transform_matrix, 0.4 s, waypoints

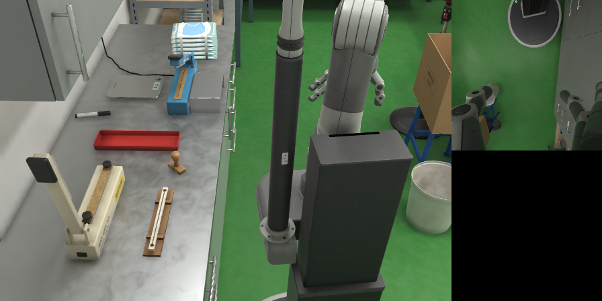R 381 -149 1138, 2 -1 -100, 23 97 -1, 134, tips 0 -80 176, 30 125 157, 0 77 178, -30 125 157. Base. Camera -863 333 1980, 77 -5 -63, -8 -100 -2
matrix: -0.973 0.229 0.020 0.381 0.229 0.973 -0.011 -0.149 -0.022 -0.006 -1.000 1.138; gripper: 0.134; thumb: 0.000 -0.080 0.176; index: 0.030 0.125 0.157; middle: 0.000 0.077 0.178; ring: -0.030 0.125 0.157
base: 0.000 0.000 0.000

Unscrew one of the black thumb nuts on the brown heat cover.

matrix: -0.819 0.572 0.039 0.369 0.571 0.820 -0.029 -0.048 -0.049 -0.001 -0.999 1.127; gripper: 0.107; thumb: 0.000 -0.069 0.176; middle: 0.000 0.058 0.178
